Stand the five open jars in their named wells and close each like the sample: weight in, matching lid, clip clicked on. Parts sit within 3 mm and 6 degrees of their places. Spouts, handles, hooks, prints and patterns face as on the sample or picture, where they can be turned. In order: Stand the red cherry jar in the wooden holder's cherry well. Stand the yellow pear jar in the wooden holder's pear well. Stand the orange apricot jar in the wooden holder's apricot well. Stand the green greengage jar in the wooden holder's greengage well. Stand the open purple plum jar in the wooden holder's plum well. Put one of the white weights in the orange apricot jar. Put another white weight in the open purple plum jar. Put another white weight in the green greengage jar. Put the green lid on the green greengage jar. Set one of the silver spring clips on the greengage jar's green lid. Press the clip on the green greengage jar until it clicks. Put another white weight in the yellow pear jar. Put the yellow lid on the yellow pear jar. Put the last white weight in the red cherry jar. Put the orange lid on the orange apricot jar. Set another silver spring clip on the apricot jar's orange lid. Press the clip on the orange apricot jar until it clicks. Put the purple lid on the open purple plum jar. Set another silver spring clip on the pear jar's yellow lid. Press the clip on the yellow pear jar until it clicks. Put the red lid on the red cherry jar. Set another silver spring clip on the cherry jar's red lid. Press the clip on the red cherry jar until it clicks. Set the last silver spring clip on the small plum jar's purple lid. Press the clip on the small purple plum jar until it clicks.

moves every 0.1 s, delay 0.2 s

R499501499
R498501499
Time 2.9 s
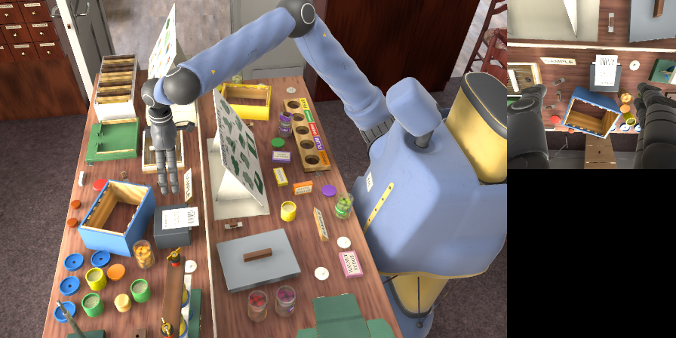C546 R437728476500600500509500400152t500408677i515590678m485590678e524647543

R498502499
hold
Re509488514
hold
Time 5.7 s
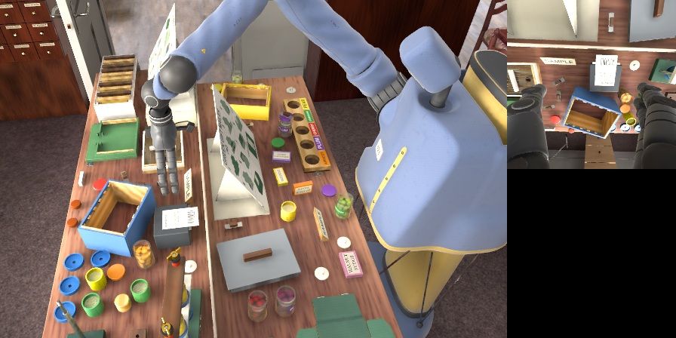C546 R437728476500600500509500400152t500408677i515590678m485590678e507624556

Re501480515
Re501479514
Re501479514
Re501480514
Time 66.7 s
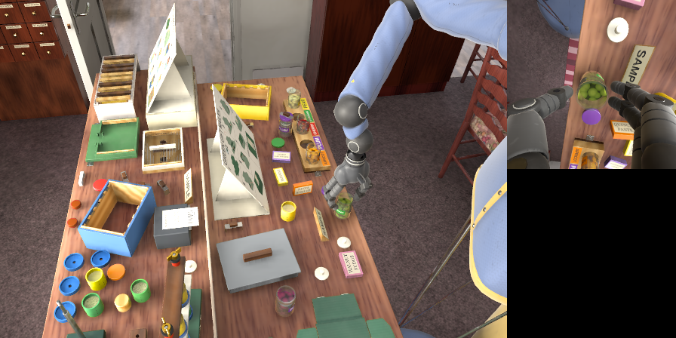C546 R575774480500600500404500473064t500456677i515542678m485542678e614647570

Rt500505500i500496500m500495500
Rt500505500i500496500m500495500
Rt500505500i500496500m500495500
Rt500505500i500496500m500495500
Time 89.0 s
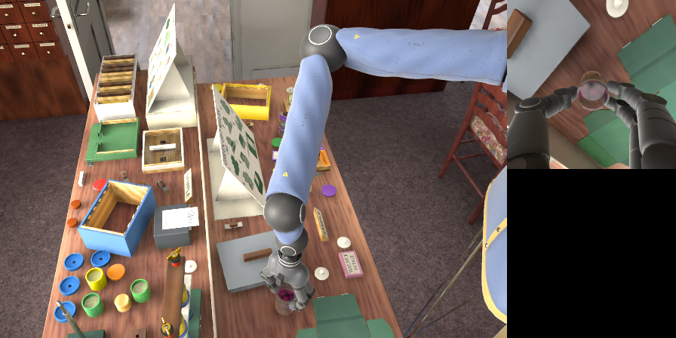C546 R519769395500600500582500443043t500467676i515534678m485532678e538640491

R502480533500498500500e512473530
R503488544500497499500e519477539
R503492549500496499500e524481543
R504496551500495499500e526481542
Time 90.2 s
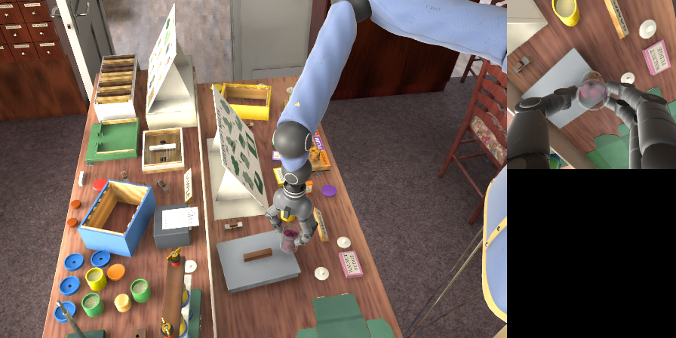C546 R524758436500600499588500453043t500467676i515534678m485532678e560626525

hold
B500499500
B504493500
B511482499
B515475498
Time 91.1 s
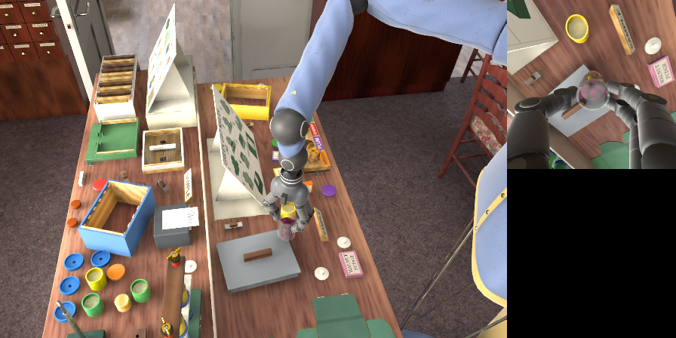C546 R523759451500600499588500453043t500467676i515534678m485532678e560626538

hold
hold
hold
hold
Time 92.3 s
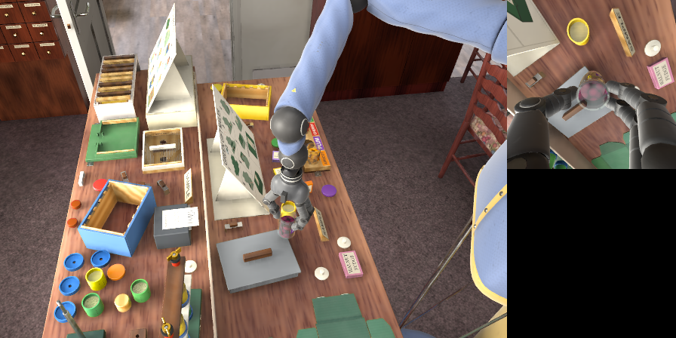C546 R523757451500600500588500453043t500467676i515534678m485532678e561625540

R509495544500498500500e537483534
R511494550500497499500e542480536
R511492553500496499500e547479537
R511492553500495499500e549482536
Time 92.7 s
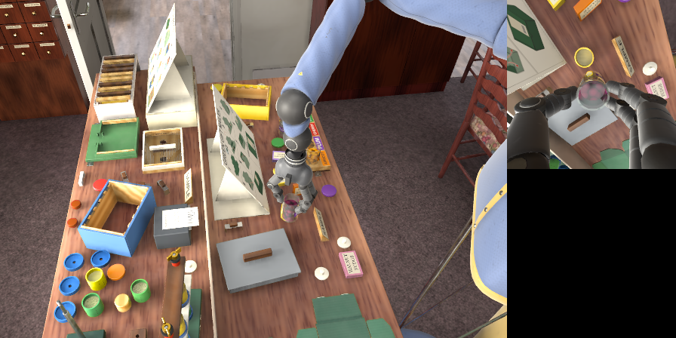C546 R528755469500600499589500455043t500467676i515534678m485532678e574621551

R511493553501495500500e550483533
R511494553501495500500e552483531
R510492552501496500500t500526491m500478493e553483529
R511492552500496499500e553485526
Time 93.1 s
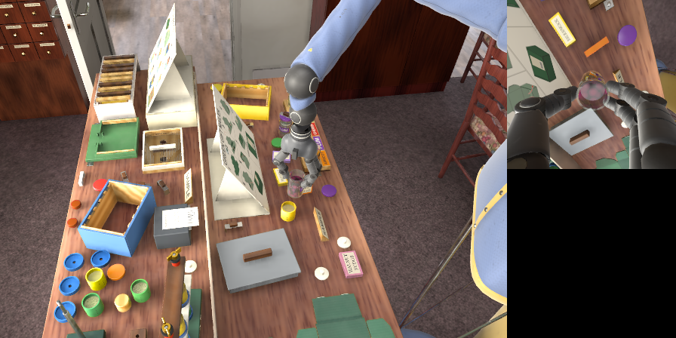C546 R534751492499600499592500462043t500467676i515534678m485532678e592615563

R511492553500495499500e554485524
R511494552501495499500e555486523
R511494554501495500500e557489521
R511493552501496500500e557490519
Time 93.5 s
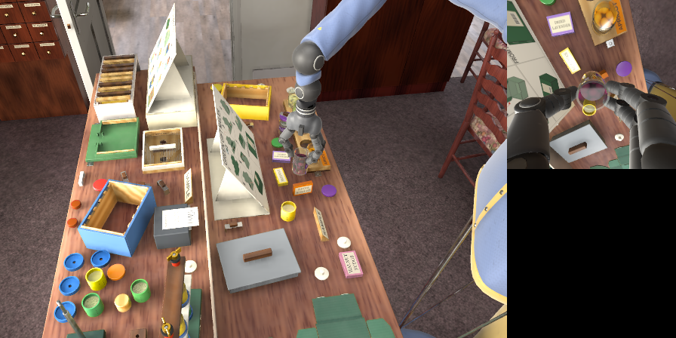C546 R539748514500600499595500468043t500467676i515534678m485532678e610611571

R511494553501496500500
R511496553501496499500e558503516
R511498553501496499500e557506514
R511503551e551502511
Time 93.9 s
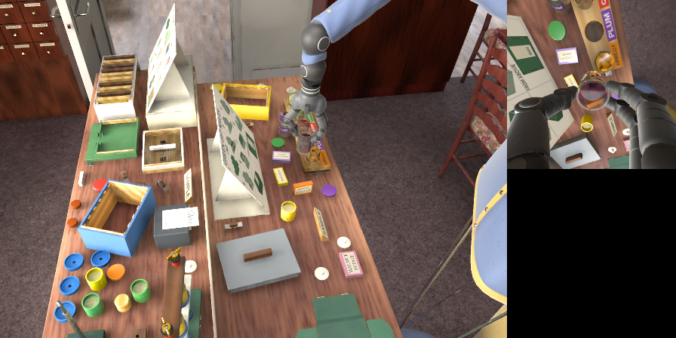C546 R545745536500600500597500474043t500467676i515534678m485532678e627611576

R507513540501499500500
R505523528
R502529514
R500528506
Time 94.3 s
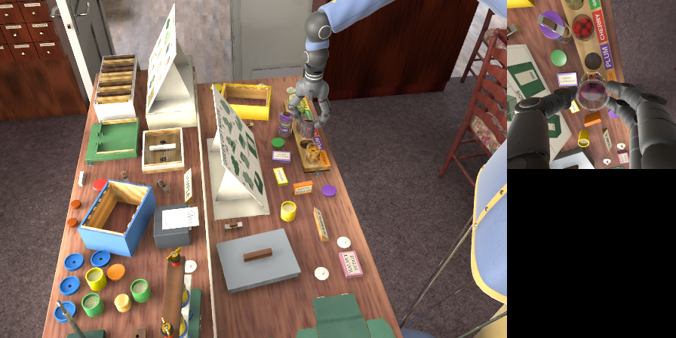C546 R549750554500600500597500477043t500467676i515534678m485532678e635614578

R499522502
R500515500
R499507499500500500500
hold
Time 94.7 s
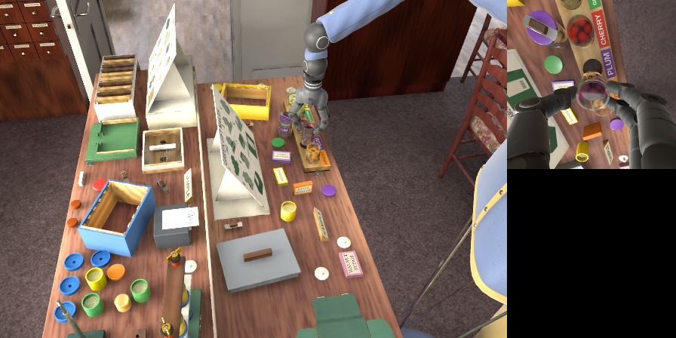C546 R550759556500600500597500477043t500467676i515534678m485532678e634618578

hold
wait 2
R500503506
R501506512
R502514515e521499504
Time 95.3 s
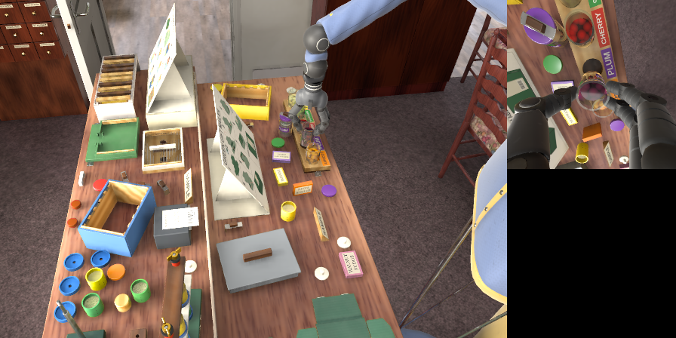C546 R550759555500600500597500477043t500467676i515534678m485532678e634619578

R502522513e518503503
R501525508e516504503
R499524503
R499519501
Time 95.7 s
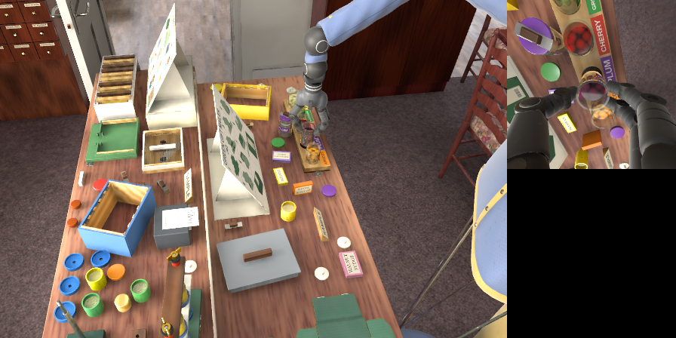C546 R551766561500600500597500477043t500467676i515534678m485532678e633621578

R499509501
R500505500
hold
R499503500
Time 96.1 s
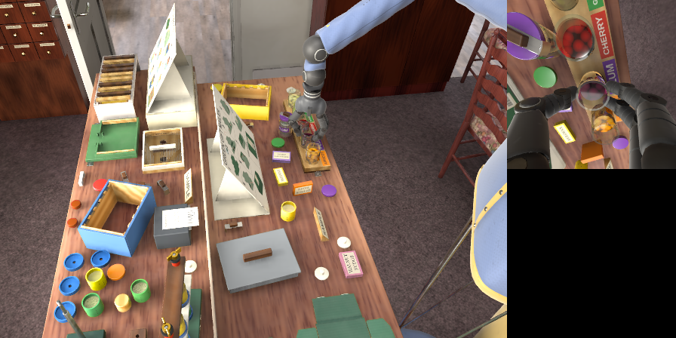C546 R551772562500600500597500477043t500467676i515534678m485532678e632624577

hold
R498501499
hold
hold
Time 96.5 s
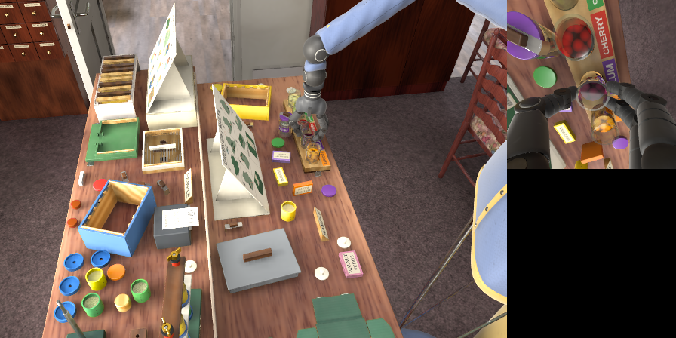C546 R551772561500600500597500477043t500467676i515533678m485532678e632624577

R499501500
R499502500t500522493i500481495m500482495
Rt500509497i500492498m500492498
Rt500499500i500501500m500501500
Rt500498500i500502500m500502500
Rt500498500i500503500m500503500
Rt500497500i500503500m500503500
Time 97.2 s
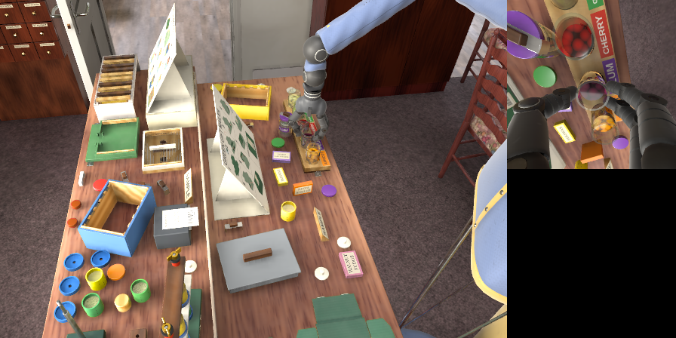C546 R551772561500600500597500477049t500464676i515536678m485534678e632624577

Rm500503500
hold
Rt500499500m500502500
Rt500499500
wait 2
R499497501
R499492501
R499483500
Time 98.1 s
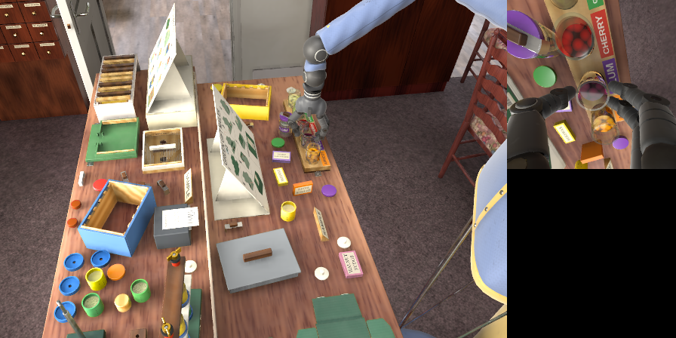C546 R551772561500600500597500477054t500461676i515538678m485538678e632624578

R499476496
R498476485
R498482471t500503500i500496500m500496500
R497490458500502500500t500511500i500488500m500489500e510492502
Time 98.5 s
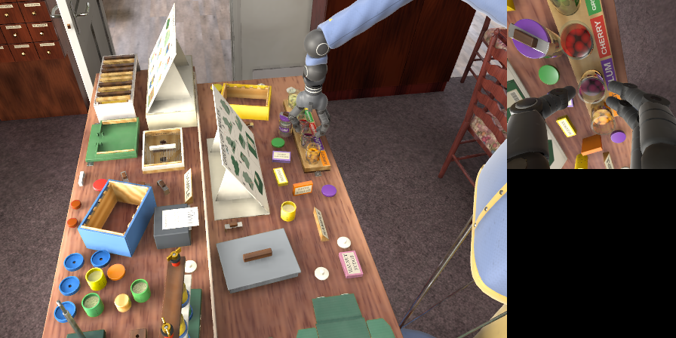C546 R551763560500600500597500476054t500461676i515538678m485538678e635620578

R498498449500504499500m500489500e504496501
R498503444500506499500t500511500i500488500m500489500e498499500
R498505444500507500500t500511500i500489500m500489500e496502499
R498506445499509500500t500502500i500498500m500498500e495503499
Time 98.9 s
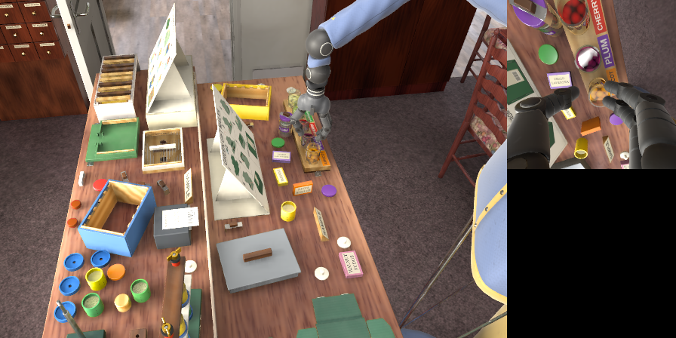C546 R551759541500600501596500473035t500471676i515528678m485528678e629619577

R499507445499510500500t500510496i500491497m500491497e490504497
R498508444499510500500t500501500i500499500m500499500
R498508445499510500500t500509498i500492498m500493498
R498508445500511500500t500498502i500500501m500500501
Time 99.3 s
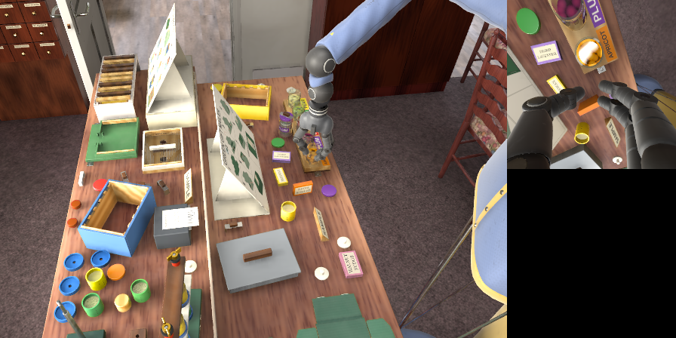C546 R551761518500600501592501460016t500480674i515519677m485519677e618623574

R499509445500511499500t500503500i500497500m500497500e475509490
R498508445499510500500t500511496i500490497m500490497e473508487
R498509445499510500500t500501500i500499500m500499500e471509485
R499509444499510500500t500495503i500504502m500503502
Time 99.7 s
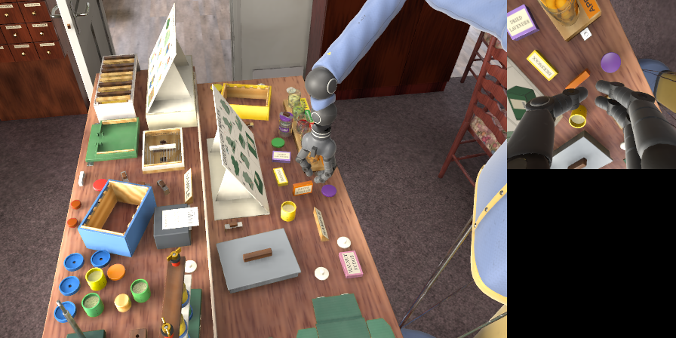C546 R550764495500600501584500446011t500483675i515516677m485517677e602629567

R498508445500510500500t500492504
R499509445500510500500
R497508445500510500500e463513474
R498509445499510500500i500501500e463513470
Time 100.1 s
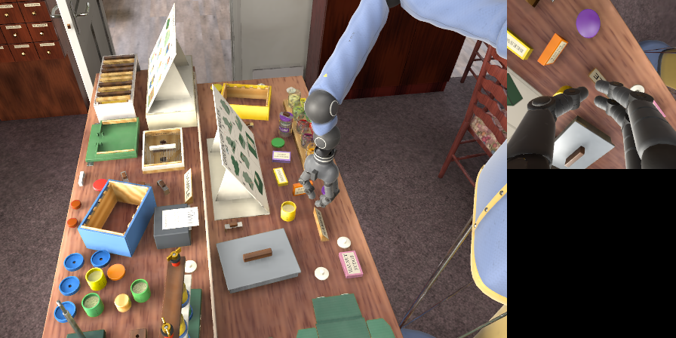C546 R549767471500600500575501434013t500481677i515517678m485517678e585636557

R498508444500510500500e461515466
R499509445500510500500e462516463
R498509445500508500500e462516460
R498509447500506500500e464514459
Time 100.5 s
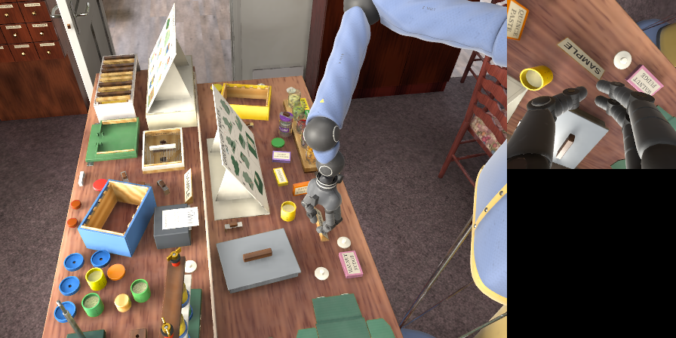C546 R549770448500600500565500424014t500481677i515518678m485517678e567644542

R499511449499504500500
R498513458
R499516470
R499514483500500500500
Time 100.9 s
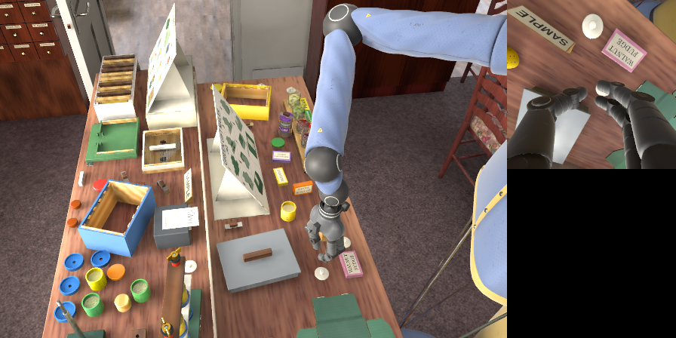C546 R548774426500600500558500418014t500481677i515518678m485518678e554651526

R499511492
R499507497
R499504499
hold
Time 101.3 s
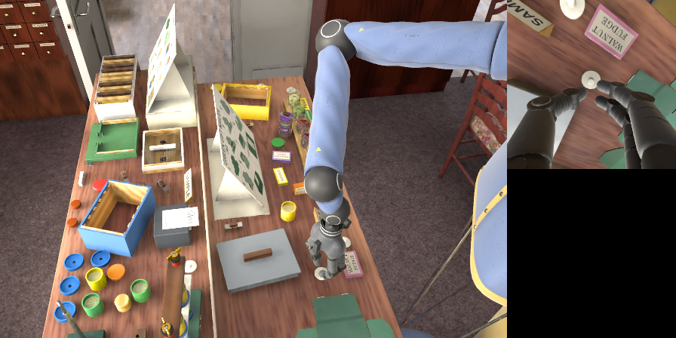C546 R548778420500600500558500418014t500481677i515518678m485518678e552655521

hold
hold
R499507500
R499513500
R499518500
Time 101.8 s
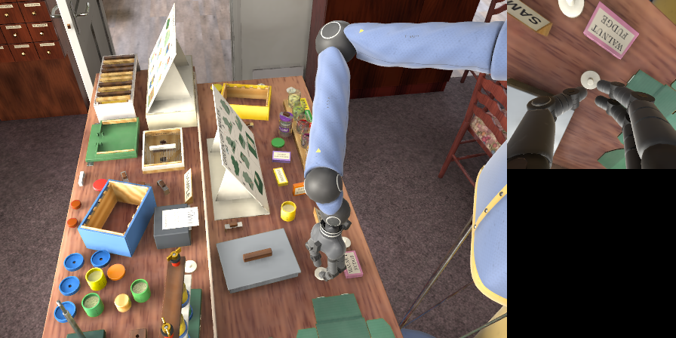C546 R548779420499600500558500419014t500481677i515518678m485518678e552656521

R499520500
R499517500
R499511500
R499506500
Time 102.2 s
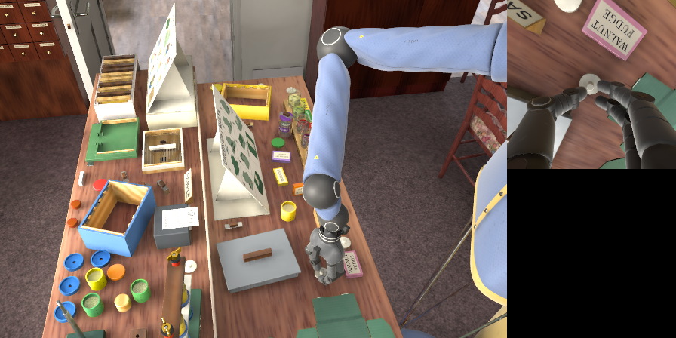C546 R548786420500600500558500418014t500481677i515518678m485518678e554661521

Rt500499500
R499505500500500499500
hold
hold
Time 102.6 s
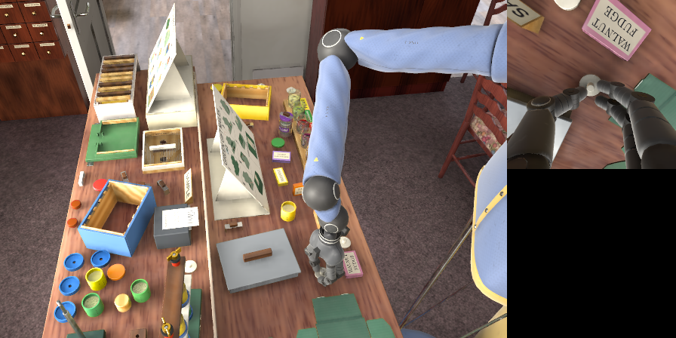C546 R548786420500600500558500418014t500481676i515518678m485518678e554661521

R499503500
R499502500t500503500i500496500m500496500
Rt500504500m500495500
Rt500504500i500495500m500495500
Rt500504500i500495500m500495500
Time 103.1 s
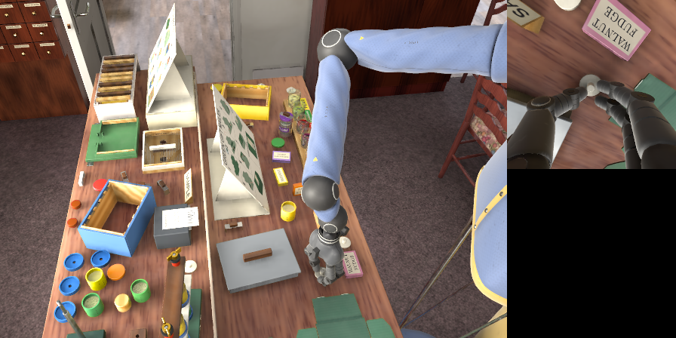C546 R548786420500600500558500418009t500483676i515515678m485515678e554661521

Rt500499500i500501500m500495500
Rt500501500i500499500m500499500
Rt500504498i500497498m500497498
Rt500507497i500494498m500496497
Rt500508497i500493498m500495498
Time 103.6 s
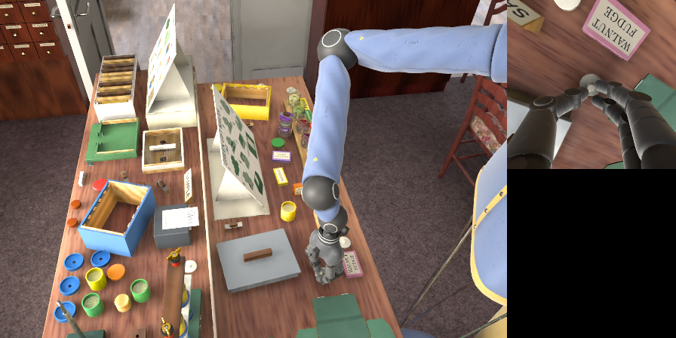C546 R548786420500600500558500418005t500485676i515514678m485511678e554661521

R499502499m500496499
Ri500493498
Ri500492497m500498499
Rt500506498
R499501499e496495497
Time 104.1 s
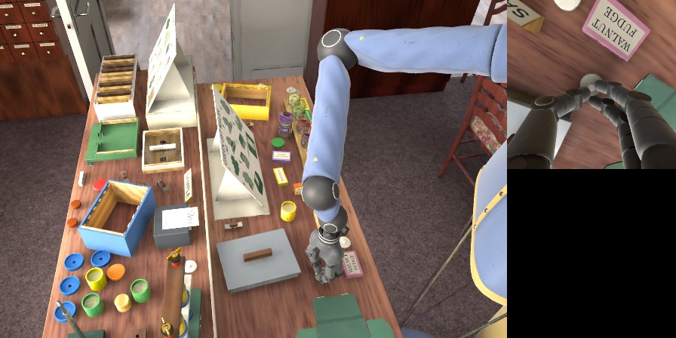C546 R548786420500600500558500418000t500487675i515514678m485505676e554661521

R499497500e495491498
R499491501
R498480505
R498472513
R498474528
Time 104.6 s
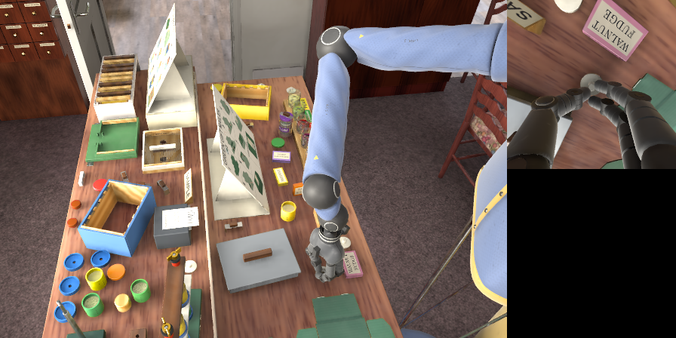C546 R548783420500600500558500418000t500488676i515514678m485505675e553657522

R498480542
R498486551e529473542
R498489554e534474543
R498491555e538476542
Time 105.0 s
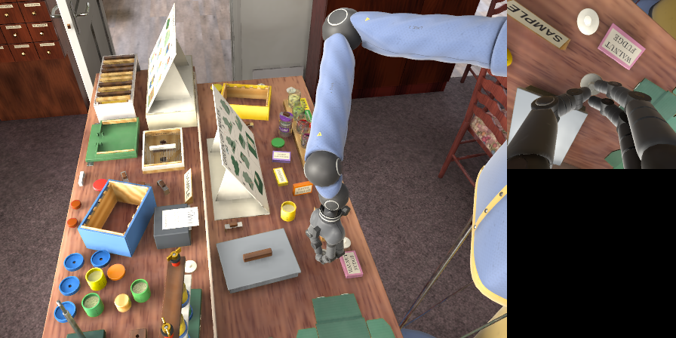C546 R548772434500600500558500418000t500488676i515514678m485505675e562646537

R498491555e542476542
R498491555
R498491556t500504499m500499500
R498492555m500498500
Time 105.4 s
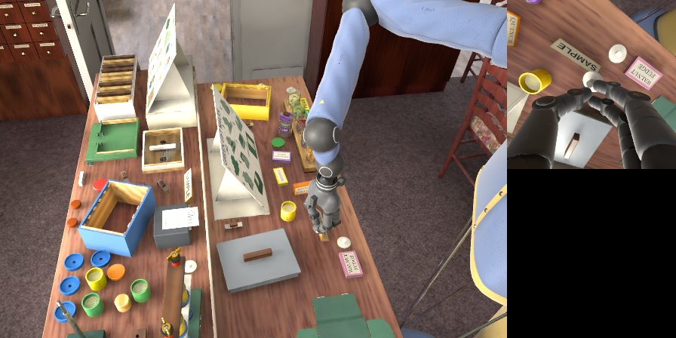C546 R549767458500600499558500418000t500491674i515508676m485505676e580638553

R498493545t500500502i500500502m500501502e540480527
R498497523m500501502
Rt500498502i500503502m500503502
R498502498t500502499i500499500m500498500
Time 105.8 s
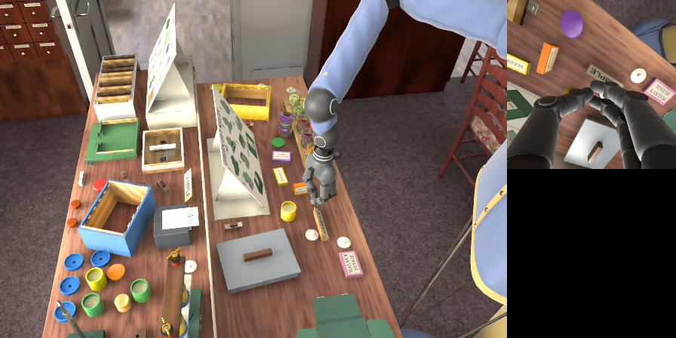C546 R549763478500600499558500418000t500491676i515507677m485506677e594632563

Rt500506497i500496498m500495498
R499501500t500508496i500494497m500493497
R498503497500501500500t500504498i500498499m500497498
R497505492500503500500t500496500i500505500m500504500
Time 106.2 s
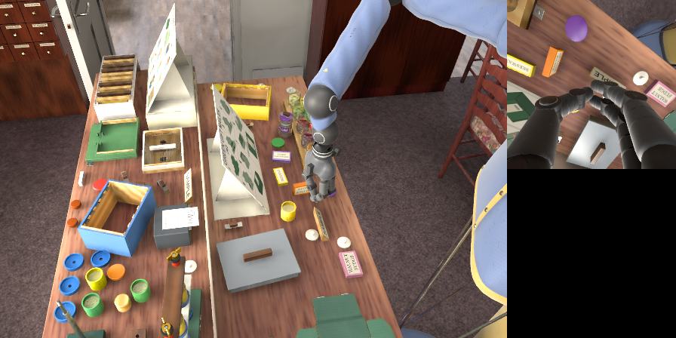C546 R549763478500600500558500418000t500493675i515506677m485506677e593632563

R496508485500510500500t500489502i500511502m500511501
R494511480500519500500t500488501i500511501m500512501
R494513476500526500500t500491501
R494513475500529500500e487511490
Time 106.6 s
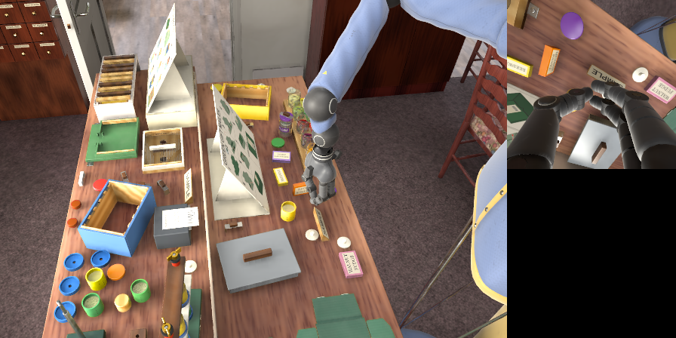C546 R548765474500600500549500413003t500487676i515513678m485512678e589635560

R494513476500530500500
R494514476500529500500
R495517478500523500500
R495520481500513500500
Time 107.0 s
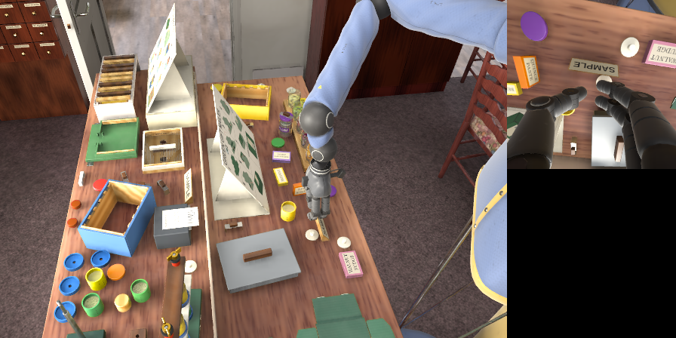C546 R546770464500600500509500400015t500480676i515518678m485518678e581643554

R496519487500505500500
R498515494
R499509498500500500500
hold
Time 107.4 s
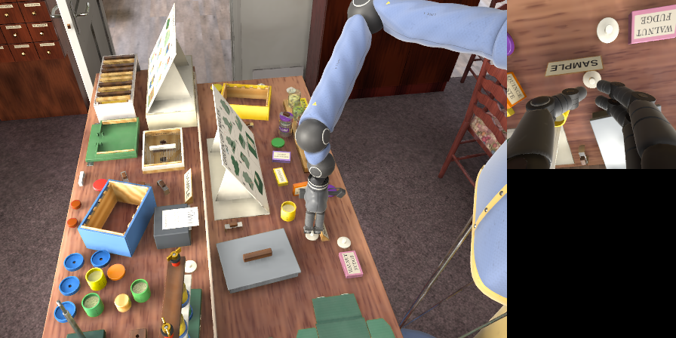C546 R544777457500600500492500400015t500480676i515518678m485518678e578649549

hold
hold
hold
R498507499
R498513499
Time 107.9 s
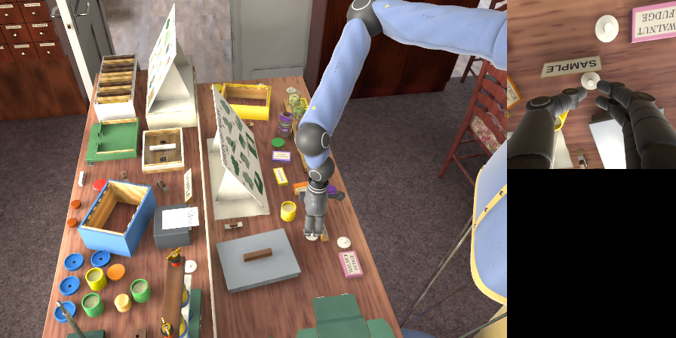C546 R544778457500600500492500400015t500480676i515518678m485518678e578650549

R499519500e502504500
R499521500e503506500
R498517499
R499512500
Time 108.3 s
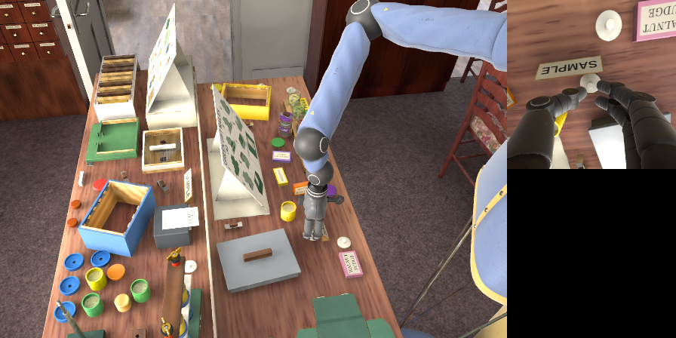C546 R544784457500600500492500400015t500480676i515518678m485518678e577653548

R499506500
hold
hold
Ri500500501
R499503500t500503501i500497501m500496500
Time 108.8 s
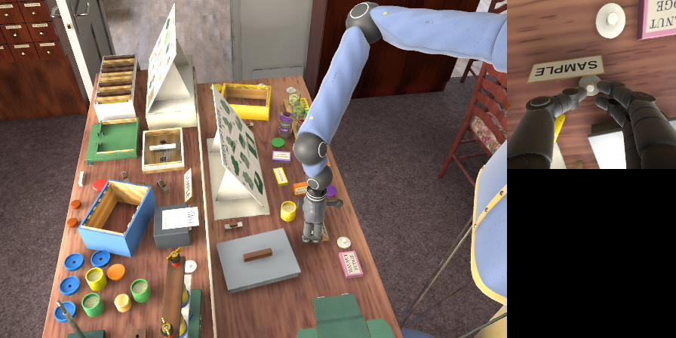C546 R544786457500600500492500400015t500481676i515518678m485518678e577654547

Rt500504500i500496500m500495500
Rt500505500i500495500m500495500
Rt500505500i500495500m500495500
Rt500499500i500499500m500495500
Ri500501500m500495500
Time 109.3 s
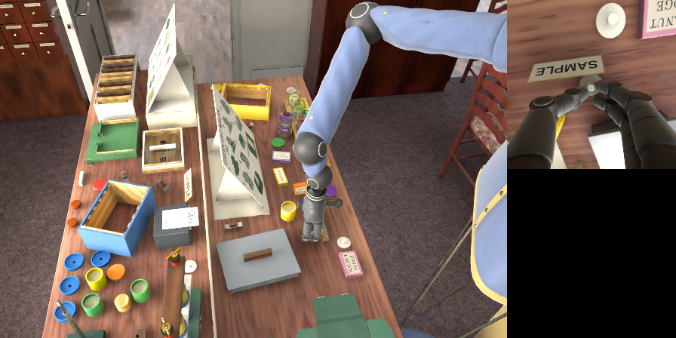C546 R544786457500600500492500400006t500485677i515514678m485513678e577654547

Rt500502499i500498499m500499499
Rt500506499i500496499m500498499
Rt500509497i500494498m500496497
Rt500509497i500492498
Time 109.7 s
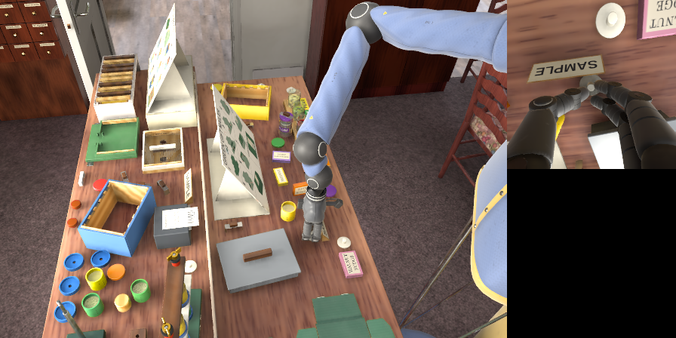C546 R544786457500600500492500400003t500485676i515514678m485509677e577654547

Ri500492497
hold
Rm500499500
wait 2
R500498499
R500492500
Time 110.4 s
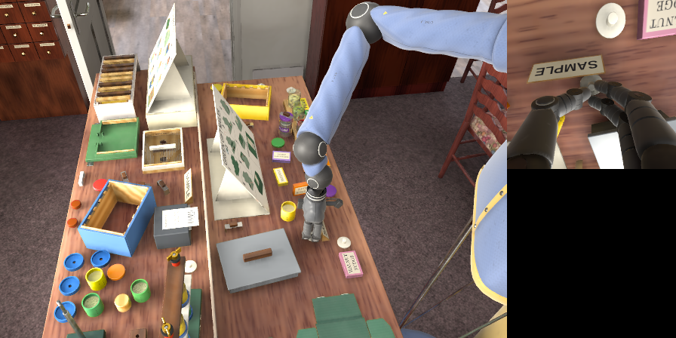C546 R544786457500600500492500400000t500488676i515514678m485505675e578654547

R499481504t500505498m500501500
R498473510t500502499i500494498m500503501
R498471523t500501500i500495499e517471520
R500476536t500502499i500494498e528470527
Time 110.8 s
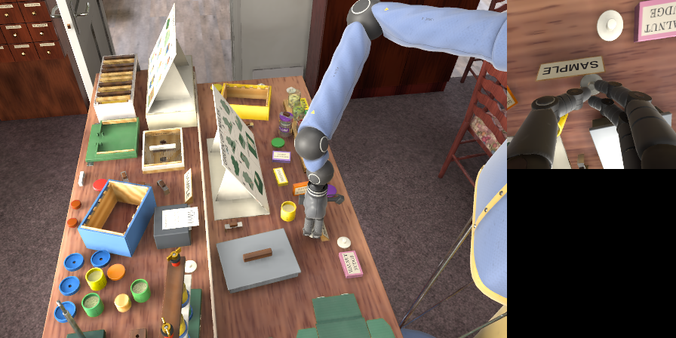C546 R544779459500600500492500400000t500488676i515514678m485506676e579649550

R500481546t500504499m500500501e538471532
R500485551t500502499i500495498m500501501
R500488551
R499488551
